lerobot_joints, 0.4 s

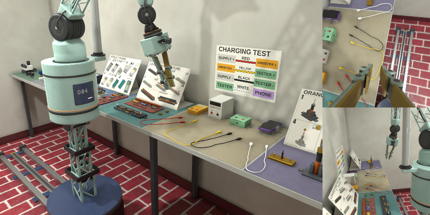R joints -20 33 141 -28 -12 45, 563 225 311, 23 18 -95, 7 -98 -17, 24. Torso joints 325. Base. Camera 1479 -757 670, -66 67 -34, 71 70 -1
{"j1.pos": -19.7, "j2.pos": 32.6, "j3.pos": 141.4, "j4.pos": -27.6, "j5.pos": -11.7, "j6.pos": 44.7, "grip.pos": 13, "t1.pos": 325.1, "forward.pos": 0.0, "left.pos": 0.0, "turn_left.pos": 0.0}

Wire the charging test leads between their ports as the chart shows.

{"j1.pos": -24.6, "j2.pos": 41.5, "j3.pos": 138.2, "j4.pos": -40.5, "j5.pos": -23.1, "j6.pos": 21.7, "grip.pos": 13, "t1.pos": 325.1, "forward.pos": -0.1, "left.pos": 0.0, "turn_left.pos": 0.0}
